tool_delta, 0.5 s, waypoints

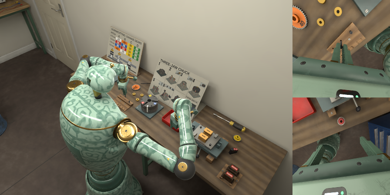R 148 999 722, 0 100 -1, 61 0 -80, 104. L -194 1115 1174, 0 100 -1, -24 -1 -97, 8. Base. Camera 1212, -2 71 71, 100 3 0

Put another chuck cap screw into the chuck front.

R501500500 L619494443500500500492 B500500500
